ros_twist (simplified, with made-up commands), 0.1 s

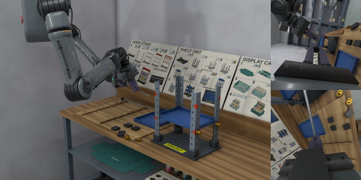R 428 -12 229, 44 10 -89, -87 -19 -45, 5. L 399 122 227, 21 -98 1, 0 -1 -100, 19. Base. Camera -8 -1750 754, 23 93 -28, 97 -25 -1

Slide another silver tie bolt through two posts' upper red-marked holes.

right_twist: {linear: {x: 0.000, y: 0.000, z: 0.000}, angular: {x: 0.00, y: 0.00, z: 0.00}}
right_gripper: {position: 0.029}
left_twist: {linear: {x: 0.000, y: 0.000, z: 0.000}, angular: {x: 0.00, y: 0.00, z: 0.00}}
left_gripper: {position: 0.000}
cmd_vel: {linear: {x: 0.000, y: 0.000}, angular: {z: 0.00}}
